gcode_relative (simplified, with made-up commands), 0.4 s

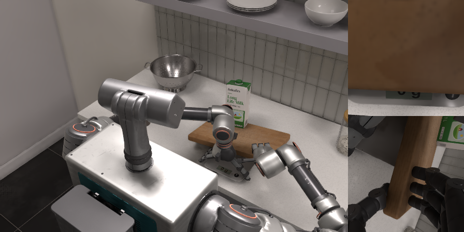R 616 -57 95, 67 45 -59, 41 44 80, 20, tips 0 -26 144, 23 16 146, 0 12 145, -23 8 144. L 553 61 6, 12 2 -99, 0 -100 -2, 126, tips 0 102 125, 23 -102 129, 0 -102 129, -23 -102 129. Base. Camera -425 -529 1149, 60 52 -61, 62 -78 -5

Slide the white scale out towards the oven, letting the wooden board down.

T1 G91 G1 X4.9 Y7.3 Z-1.5 A-0.1 B0.7 C0.0 S5.3
T1 M100 (ring) 0.0 1.9 1.2
T2 G91 G1 X7.3 Y0.0 Z-0.2
T2 M100 (thumb) 0.0 -9.8 9.7
T2 M100 (index) 0.0 11.5 7.6
T2 M100 (middle) 0.0 11.6 7.7
T2 M100 (ring) 0.0 11.7 7.7
